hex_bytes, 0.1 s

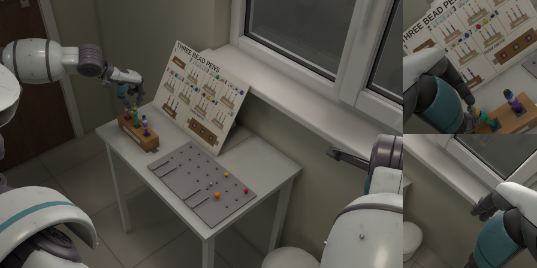R 345 648 507, -1 100 -1, 64 1 77, 119, tips 21 -14 152, 30 130 154, 6 130 155. L -251 934 1211, 3 100 3, -80 4 -59, 5, tips 20 -39 153, 25 -75 155, 9 -55 88. Base. Camera 1823, 0 67 74, 100 0 0

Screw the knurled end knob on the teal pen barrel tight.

800800800800800800000800800800800800800800800800800800800800800800FFF7FA7B97E68068527E8800800800800800800
